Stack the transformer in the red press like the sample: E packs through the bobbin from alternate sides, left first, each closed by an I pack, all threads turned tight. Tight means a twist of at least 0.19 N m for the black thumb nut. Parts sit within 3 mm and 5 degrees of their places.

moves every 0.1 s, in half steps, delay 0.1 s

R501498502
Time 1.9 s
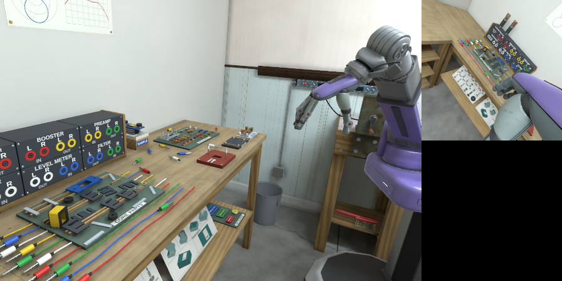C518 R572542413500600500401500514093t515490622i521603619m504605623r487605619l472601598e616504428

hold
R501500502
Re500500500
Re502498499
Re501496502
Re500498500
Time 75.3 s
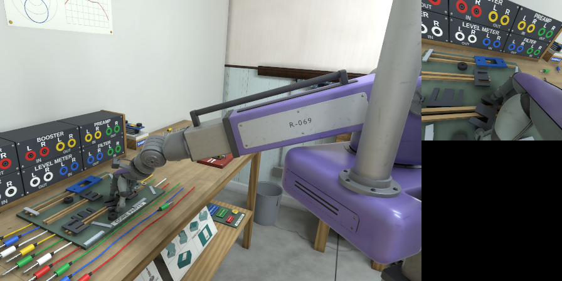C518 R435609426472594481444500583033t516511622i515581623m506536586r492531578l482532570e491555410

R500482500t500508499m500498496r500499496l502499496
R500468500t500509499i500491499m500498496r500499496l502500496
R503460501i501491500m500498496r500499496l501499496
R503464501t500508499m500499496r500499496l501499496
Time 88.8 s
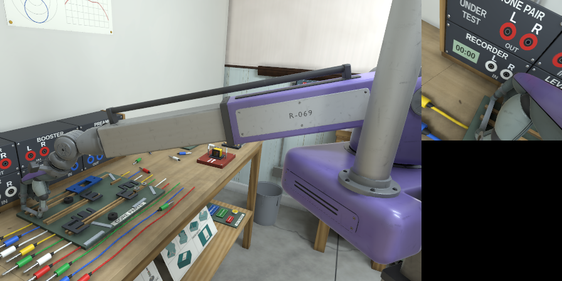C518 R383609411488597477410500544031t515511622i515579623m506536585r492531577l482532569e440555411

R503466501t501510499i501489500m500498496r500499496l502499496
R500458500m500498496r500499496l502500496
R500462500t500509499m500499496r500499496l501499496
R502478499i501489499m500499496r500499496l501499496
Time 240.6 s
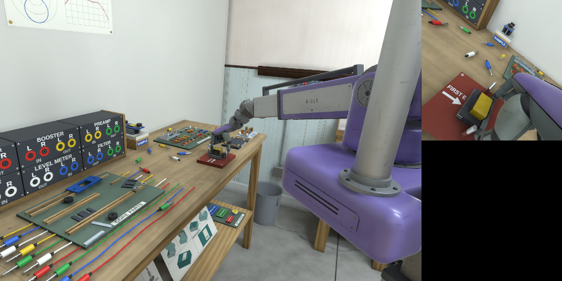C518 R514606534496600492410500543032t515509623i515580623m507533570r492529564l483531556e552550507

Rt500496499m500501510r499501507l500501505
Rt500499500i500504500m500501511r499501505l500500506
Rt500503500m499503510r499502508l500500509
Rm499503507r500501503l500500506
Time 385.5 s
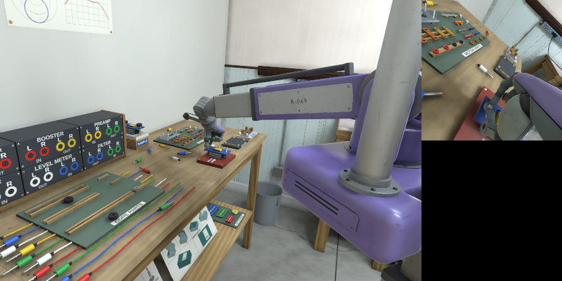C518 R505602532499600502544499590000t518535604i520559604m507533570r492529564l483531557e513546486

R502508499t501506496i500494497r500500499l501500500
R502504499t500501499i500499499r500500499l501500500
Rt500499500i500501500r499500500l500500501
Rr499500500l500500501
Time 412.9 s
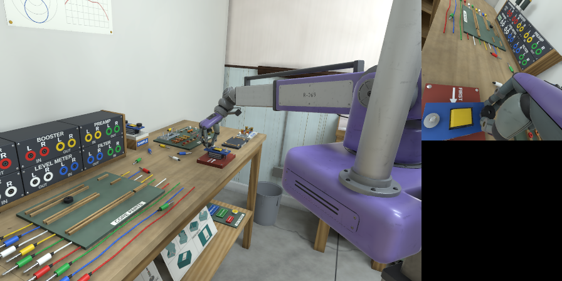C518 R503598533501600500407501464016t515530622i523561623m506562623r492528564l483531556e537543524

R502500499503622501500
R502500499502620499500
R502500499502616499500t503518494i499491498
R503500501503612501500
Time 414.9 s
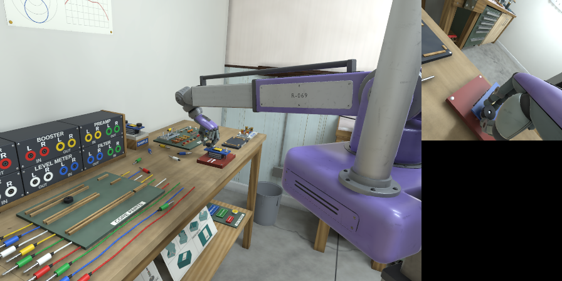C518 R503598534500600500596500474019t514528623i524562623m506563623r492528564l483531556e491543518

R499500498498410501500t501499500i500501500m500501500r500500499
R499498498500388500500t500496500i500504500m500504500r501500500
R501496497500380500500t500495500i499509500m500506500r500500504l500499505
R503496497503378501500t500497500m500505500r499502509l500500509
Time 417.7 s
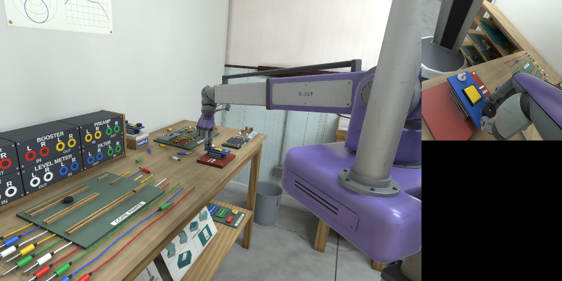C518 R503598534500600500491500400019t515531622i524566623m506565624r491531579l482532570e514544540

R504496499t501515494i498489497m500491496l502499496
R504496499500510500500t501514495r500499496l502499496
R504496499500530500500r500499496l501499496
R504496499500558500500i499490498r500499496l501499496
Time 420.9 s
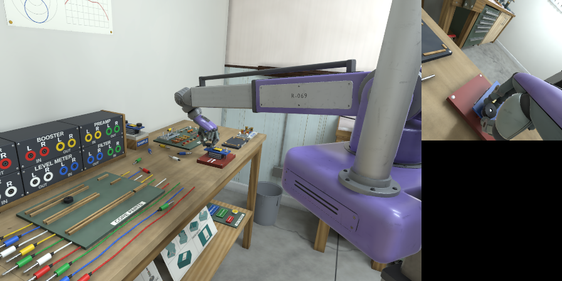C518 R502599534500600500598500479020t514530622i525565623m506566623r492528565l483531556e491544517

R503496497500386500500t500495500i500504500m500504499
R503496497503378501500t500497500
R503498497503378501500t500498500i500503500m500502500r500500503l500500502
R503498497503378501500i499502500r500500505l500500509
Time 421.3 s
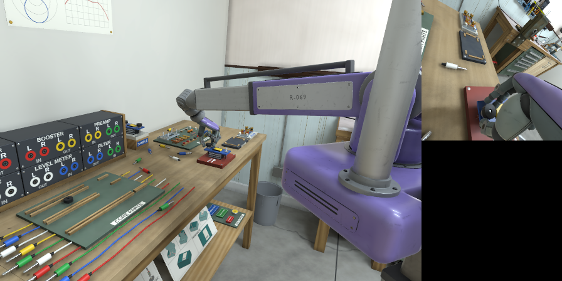C518 R503598533500600499588501548027t515526622i525568623m506569622r492528565l483531556e497543499

R504498499503378501500t500499500i499501500r499502508l500500507
R503496497501378502500r499501506l499501509
R506496498501382502500
R504498499501386502500m500501500r500501503l500501505
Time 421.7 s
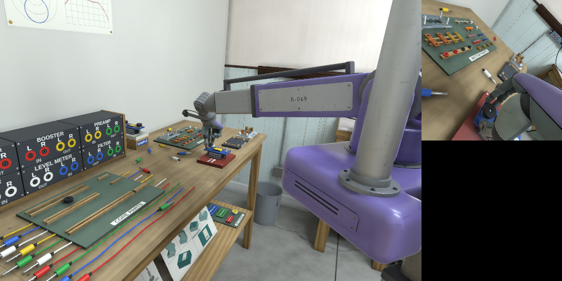C518 R503599533501600499523501597029t515526622i524570623m506569623r492529573l483531564e516543487

R504498501501388504500r500501503
R504498501501394504500l500501502
R505496502501394504500r500501502l500501502
R505498502499390503500l500501502
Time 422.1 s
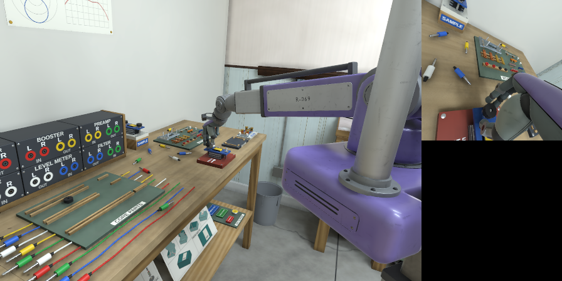C518 R503599533501600499450501586030t515525622i524570623m506570623r492530577l482531569e533542490

R503498503499384503500
R501498502499380503500
R501498502499378503500t500499501
R501498502497380503500
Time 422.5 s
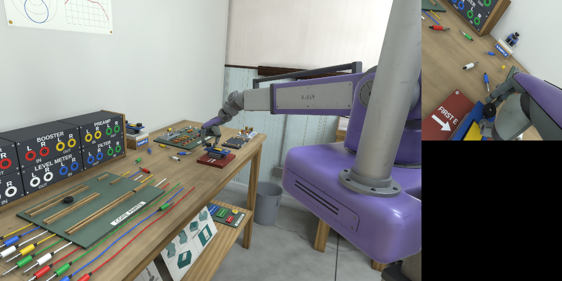C518 R504598533502600501404502527029t515526621i524570623m506570623r492531578l482532570e541543507

R501498504497378503500
R501498502496378501500
R501498502496378499500t499502500i500497500m500499500
R500498500497378499500t500506500i500494500m500496500
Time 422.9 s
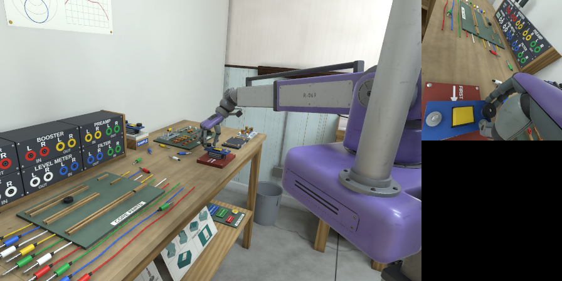C518 R503599534500600502415501448030t515525622i524570623m506570623r492531578l482532570e536543528

R500498500497382499500t500506500i500494500
R500496500497404499500t500506499i500493499m500496500
R500496500497430499500t500505499i499498499m500496500
R500496500497462499500t500501499i499498499m501500500
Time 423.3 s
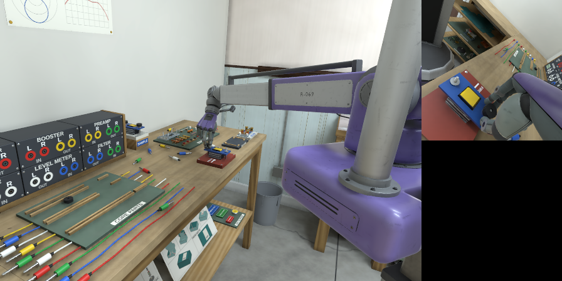C518 R503599534500600501475501403020t515530622i524565623m506567623r492531578l482532570e519544539

Rt500507498i499495499m500498499r500500498l501500499
Rt500512496i499491499m500495498r500499496l501499496
Rl502499496
Rm500494498r500499496l502499496
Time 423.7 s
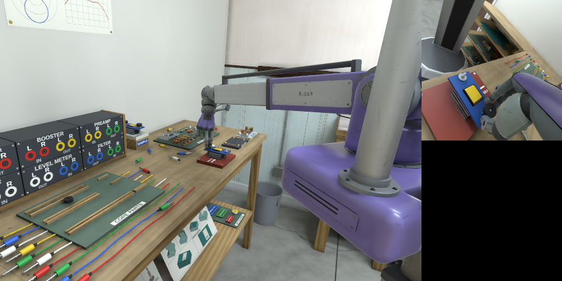C518 R503599534500600500491500400018t516532622i524564623m506566623r492531577l482532569e514544540

Rr500499496l502500496
Rt500512496r500499496l501499496
R502498499500516500500r500499496l501499496
R502498499500540500500r500499496l500499496
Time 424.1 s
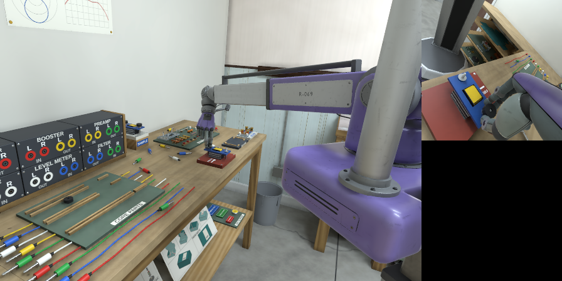C518 R503599534500600500491500400017t516532622i524563623m506565623r492530572l484531563e514544540

R504498499502572499500t501513496m500494498r500499496
R504498499503598501500i498492498r500499496l500500498
R504498499501616502500t502513495r500499496l500501498
R504498499501620502500t503515494i498491498m500493497r500500496
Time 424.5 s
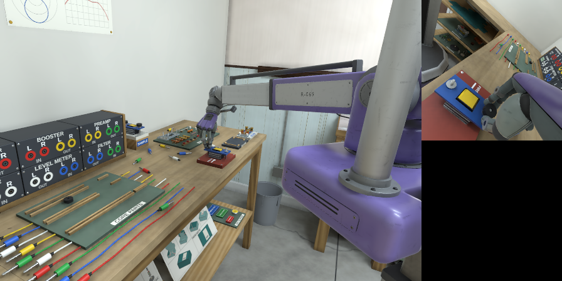C518 R503599534501600500451501413017t514532622i525564623m506565623r492528568l483530559e525544537

R503498497501620502500i498490498
R501498497501620502500
R501498497501622502500r500501498
R501498497502620499500
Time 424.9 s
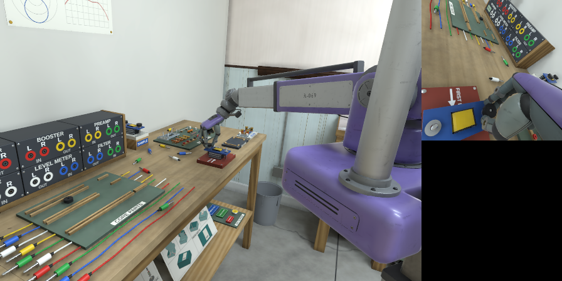C518 R503599533500600499403500478017t515532621i525563623m506565622r492528565l483531557e540544521

R503498497502620499500
R503498497502618499500
R501498497503612501500
R501498497502604499500
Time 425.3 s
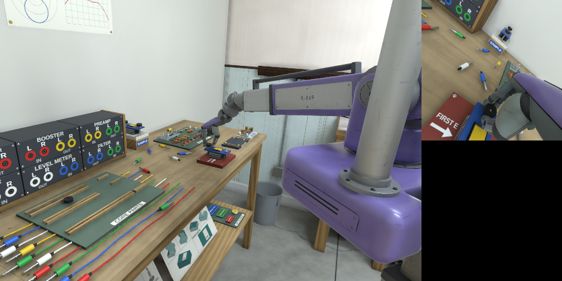C518 R503599533500600499417501556016t515532621i525563623m506565622r492529564l483531557e540543499

R501498497502602499500
R502498499501604497500
R502498499501608497500
R502498499501616497500
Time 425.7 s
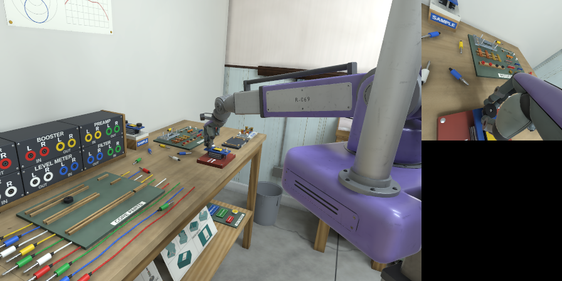C518 R503599533499600499474501597016t514533621i525563623m506566622r492529564l483531557e529543488

R502498499501620496500
R503498501501624496500
R503498501499622496500
R503498501499622498500
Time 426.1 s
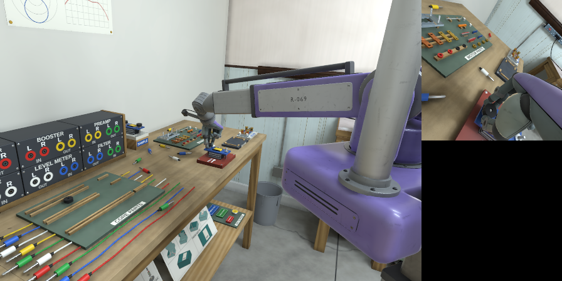C518 R503599533499600500550501586016t515532621i525563623m506565622r492529564l483531557e509543489

R502498499499620498500
R502498499499622498500
R503498501497620499500t502512496i498494498m500495498
R503498501497598499500t501504499i499498500m500499500
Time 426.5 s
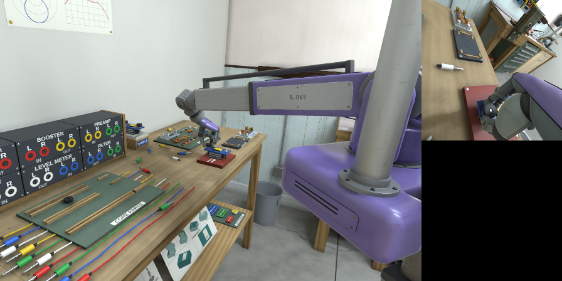C518 R503599533499600501598500521016t515532621i525563623m506565622r492529564l483531557e494544505

R503496501497570499500t500499500i500501500m500501500r500500501
R502496499498518501500r500500501
R502496499498468501500i500501500m500501500r500500499
R503496497500422500500t500499500i500501500m500501500r500500499
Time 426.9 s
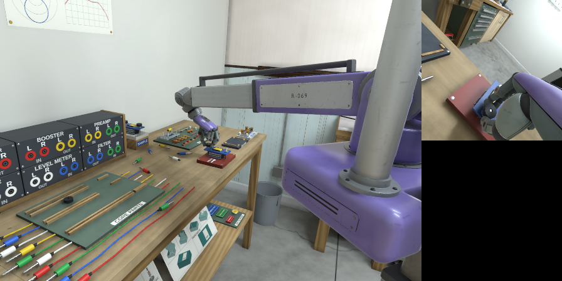C518 R503599534500600500596500473020t515530622i525564623m506566622r493529565l483531557e491544518

R503496497500394500500t500497500i500503500m500503500
R503496497500380500500t500495500i500506500m500505500r500500503l500500502
R503496497503376501500i499506500m500503500r499499505l499501505
R503498497503376501500i499503499m500502500r499501509l500499507
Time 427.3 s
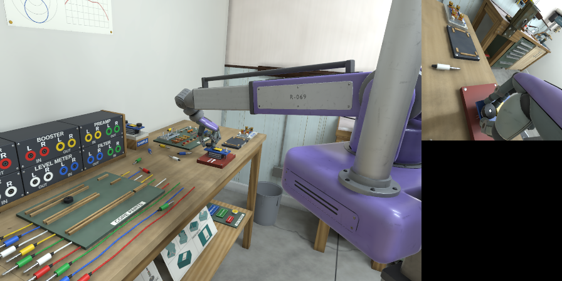C518 R503599533500600499594500535026t515527622i525567623m506569622r493529566l483531557e495543502

R503498497503376501500r499502507l500501508
R504496499503376501500m500499500l500501504
R504496499503378501500r500501503l500501502
R504496499503382501500r500501503l500501502
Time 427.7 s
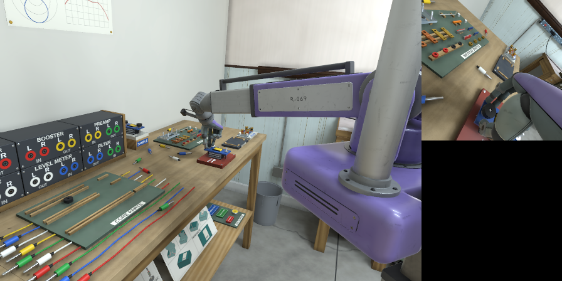C518 R503599533500600499537501593030t515525622i524570623m506571622r492530575l482531566e512543488

R504496499501386502500l500501505
R504496501501390504500
R505496502501392504500l500500502
R505498502501392504500l500500501
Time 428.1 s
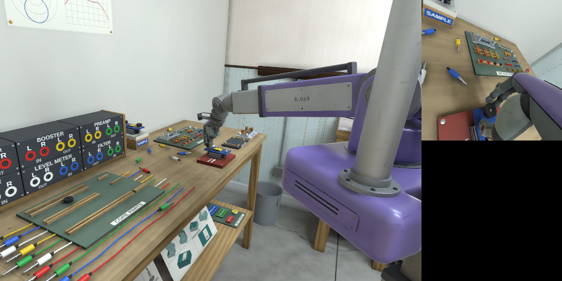C518 R503599533501600499462502592030t515525622i524570622m506570622r492531578l482532570e530542489

R505498502501390504500
R503498503501384504500
R501498504501380502500
R501498504501376502500t499500501
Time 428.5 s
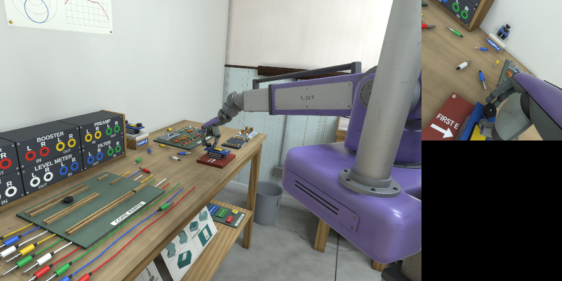C518 R503598533501600500409501542030t516525622i524570622m506570622r492532578l482532570e541543503

R501498504499376503500
R503498503499376503500t498500501
R501500504498378501500
R501498502497378499500t500504500m500498501
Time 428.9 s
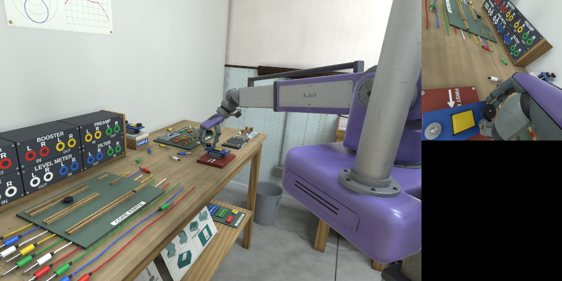C518 R503598533500600501408501461030t515525622i524570622m506570622r492532578l482532570e538543525

R501498502497378499500t501507499i500498500m500496500
R501498502498388501500t501507499m500496500
R500498500500410500500t500506500m500495500
R500498500499438498500t500499500i500498500m500501500
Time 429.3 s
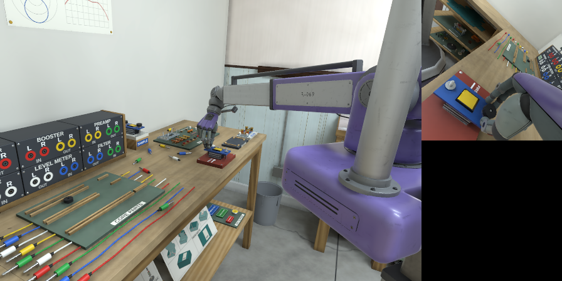C518 R503599534500600500464500407022t515530622i524569623m506567623r492532578l482532570e522544539

R501498497499468498500m500501500
Ri500498500
Ri500498501
hold
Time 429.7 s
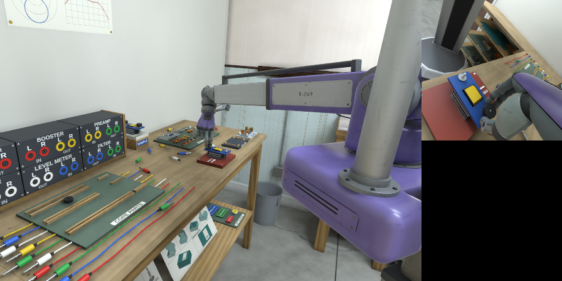C518 R503599534500600500491500400022t515529622i524567623m506567623r492532578l482532570e514544540

R502498499500502500500i500496500
R502498499500520500500i500493499
R502498499500546500500t500501500i500497500
R504498501500578500500t500506498i499496499m500497499r500499499
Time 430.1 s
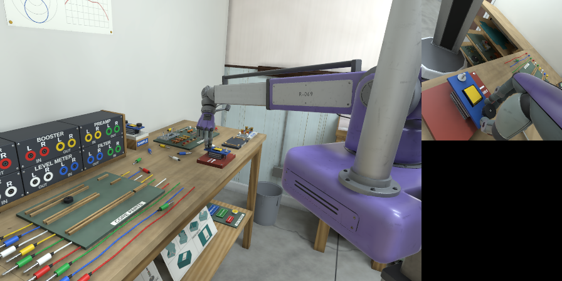C518 R503599534500600500487500401021t515529622i524564623m506567623r492532578l482532570e515544540

R504498501501604502500t501511497i498494499m500495498r500499496l501499497
R504498499501616502500t501513496i498492498m500494498l501499496
R501498497501620502500t501513496i498490498m500493498r500499496l502499496
R501498497501620502500t502514495i498489498r500499496l502500496
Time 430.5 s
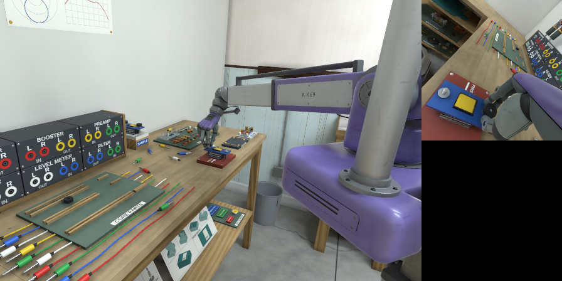C518 R503599534501600500431500428018t515532622i524564623m506566622r492531576l483531567e530544534

R501498497503622501500m500493498r500499496l501500496
R502498499502622499500t502515495r500499496l501499496
R502498499502620499500i498491498r500499496l500499496
R502498499503618501500r500499496l500500497
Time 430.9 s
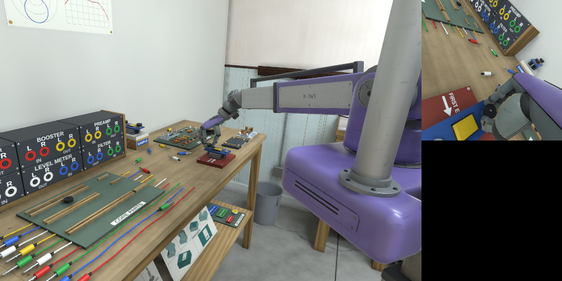C518 R503599533501600499400501502017t515532622i524563623m506565622r492529572l484531562e541543514

R504498499503618501500r500499496l500500498
R502498499503612501500r500499496l500501498
R502498499502604499500
R501498497501602497500r500500497
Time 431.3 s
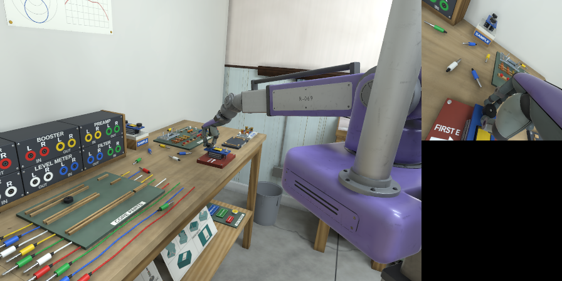C518 R503599533500600499432501573017t515532622i524563623m506565623r492528567l483531558e537543495

R502498499501606497500
R502498499502610499500
R502498499502616499500r500501498
R503498501499622498500
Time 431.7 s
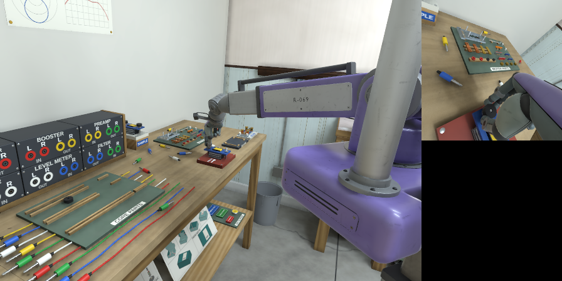C518 R503599533499600499495501600017t515532622i524563623m506565623r492528565l483531557e523543486

R503498501499622498500
R503498501499622498500
R502498499499622498500
R502498499499620498500
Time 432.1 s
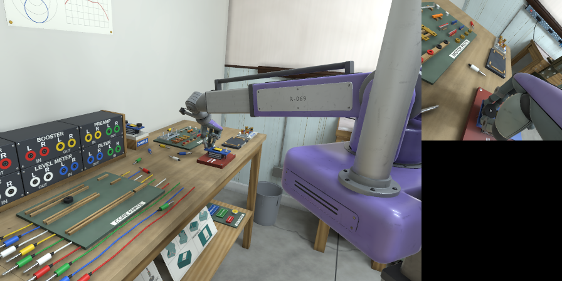C518 R503599533499600500571500571017t516531622i524563623m506564622r492529565l483531557e503543493

R502500499497620499500
R502498499497614499500t500510497i499494499m500497499
R503498501497592499500t500502500i500499500m500499500r500500499
R502498499499560498500t500499500i500501500m500501500r500500501
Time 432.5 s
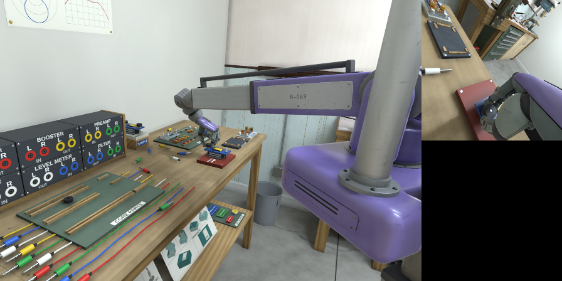C518 R503599534500600501600500497017t515531622i524563623m506564623r492529565l483531557e492544512

R502496499500508500500r499500500
R502494499498458501500t501499499i499501500m500501499r500500499
R503496497498416501500t501499500i499501500m500501500r500500499
R501496497500392500500t500496500i500504500m500503500
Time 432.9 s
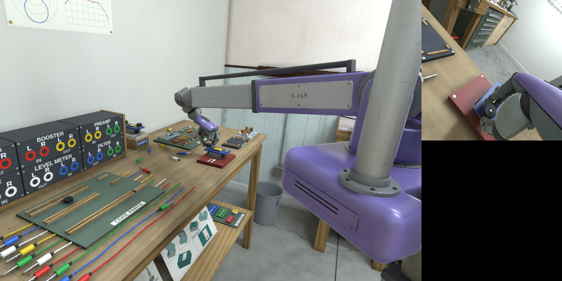C518 R503599534500600500599500484021t515529622i524565623m506566623r492529565l483531557e491544515

R503498497503380501500t500496500i500507500m500505500r500500503l500499504
R503496497503376501500i500505500m500504500r499501507l500500504
R503496497501376502500i500502499m500501500r499501505l499501509
R503498497501378502500t500499500r499500503l500500505
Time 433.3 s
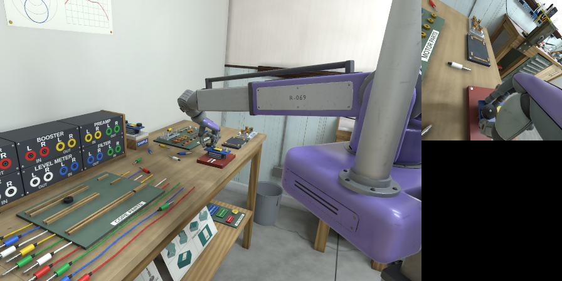C518 R503599533500600499582500557030t515526622i524571623m506571623r492529569l483531560e499543497

R504498499503376501500r500501503l500500506
R504496499503376501500r500501503l500500505
R504496499503382501500r500501503
R506496500501388504500r500501503
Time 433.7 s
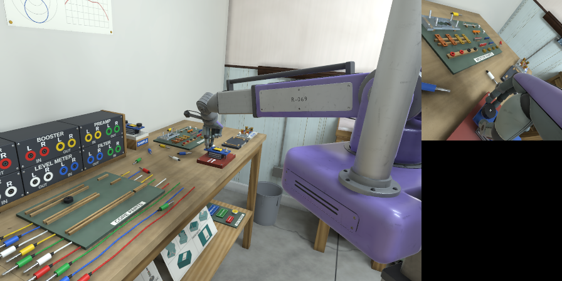C518 R503599533501600499514501599030t515525622i524570623m506570623r492530574l482531567e518543487

R506496500501390504500l500501502
R505496502501392504500
R503498503501390504500
R504498505501388504500t499500500l500501501
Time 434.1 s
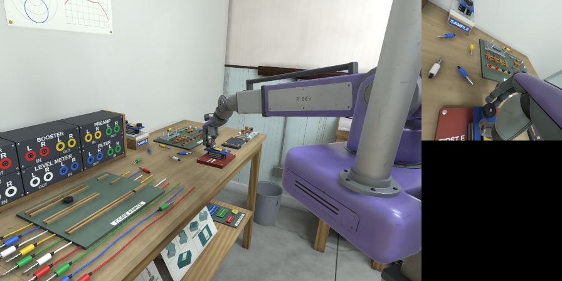C518 R503599533501600499442502582030t516525622i524570623m506570623r492531577l482531570e535542492

R503498503501384502500
R503498503499380503500
R501498504499378503500
R501498504499376503500
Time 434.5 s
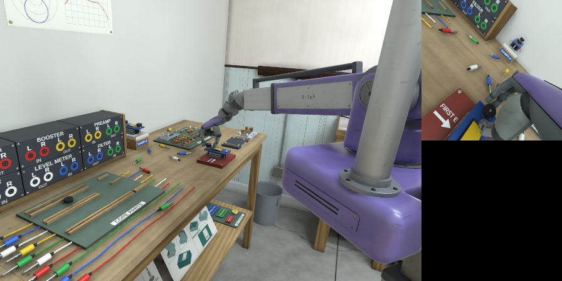C518 R503598533502600500402502518030t516525622i524570623m506570623r492531578l481532570e541543509

R501498504499376503500t499500500
R501498502498376501500i500502500
R501498502498378501500t500503500i500499500m500497500
R500498500497378499500t500505500i500497500m500496500
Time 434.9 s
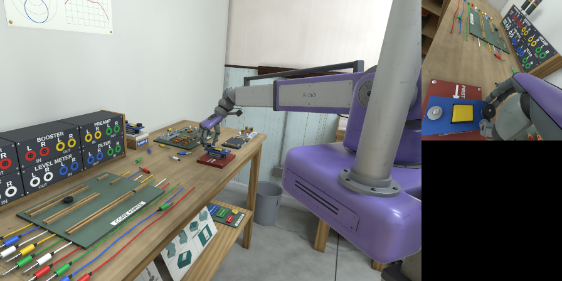C518 R503598534500600501420501440030t515525622i524571623m506570623r492531578l481532570e534543530

R501498502497392499500i500497500m500496500
R500500500497414499500t500504500i500498500m500496500
R500500500500446500500t500504500i500497500m500496500
R502500499500476500500t500504500m500501500
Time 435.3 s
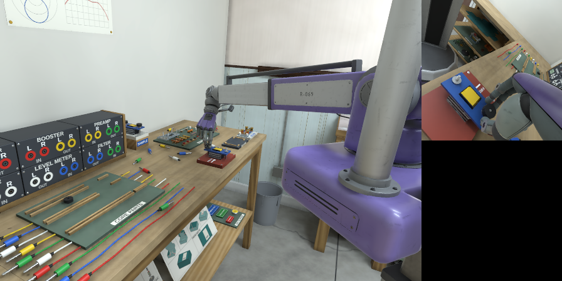C518 R503599534500600500481500402022t515530622i524568623m506566623r492531578l481532570e517544540

Rt500499500i500497500
hold
Ri500497500
R502498499500504500500t500506498i499500500m500497499l501500500
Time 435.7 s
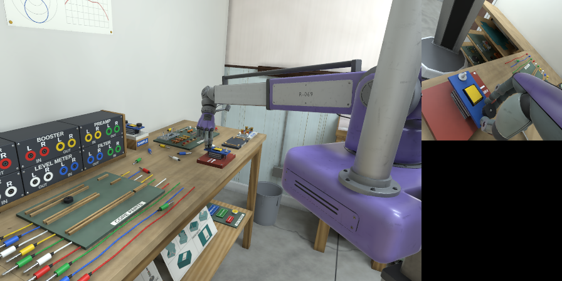C518 R503599534500600500491500400021t515530622i524566623m506567623r492531578l481532570e514544540

R502498499500524500500t501511497i499498499m500495498r500499496l501499497
R504498499500552500500t501509498m500496499l502499496
R504498499500584500500t501509498i499496499m500496499r500499496
R504498499500606500500t501510497m500495498r500499496l502500496
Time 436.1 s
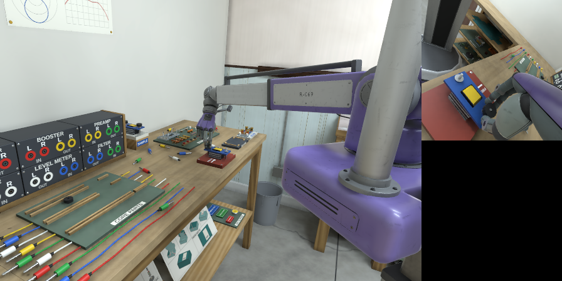C518 R503599534500600500475500403018t515532622i524566622m506566622r492531575l482531568e518544540

R503498497500620500500t502511496i499495499m500494498r500499496l502500496
R503498497501624502500t502512496i499494499m500493498r500499496l501499496
R503498497503622501500t502514495i499493499m500492498r500499496l501499496
R503498497503620501500t502515494r500499496l500500496
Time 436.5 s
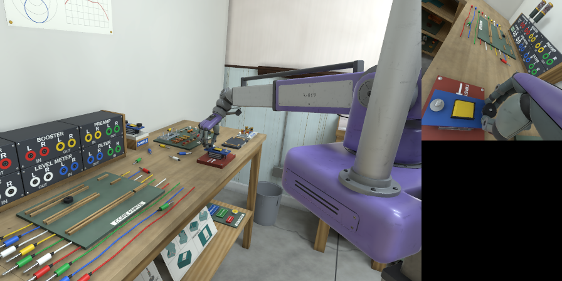C518 R503599534501600499415500447018t515533622i524565622m506566622r492529571l483531562e535544529

R503498497503622501500i499493498m499492497r500499496
R501498497503622501500t502515495r500499496l500500498
R501498497502620499500
R501498497503616501500
